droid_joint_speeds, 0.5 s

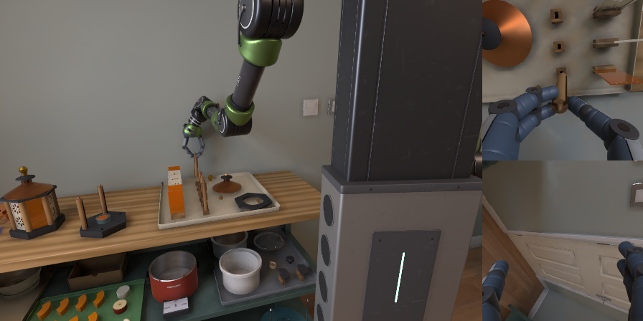R joints 6 -15 138 0 -105 0, 476 -258 247, 84 -8 -54, 53 -5 84, 126, tips 0 -75 146, 12 74 147, -12 74 147. L joints 23 35 66 -38 -87 -111, 619 526 163, 0 0 -100, -9 100 0, 9, tips 0 13 145, 12 -13 146, -12 -14 147. Torso joints 751. Base. Camera -594 288 487, 96 1 -29, 0 -100 -3

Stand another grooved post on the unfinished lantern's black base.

[0.00, 0.00, 0.00, 0.00, 0.00, 0.00, 0.00, 0.000, 0.000, 0.000, 0.000, 0.000, 0.000, 0.000, 0.000, 0.000, 0.00, 0.01, 0.11, -0.01, -0.12, -0.05, 1.00, 0.000, 0.000, 0.000, 0.000, 0.000, 0.000, 0.000, 0.000, 0.000, 0.000, 0.000, 0.000, 0.000]
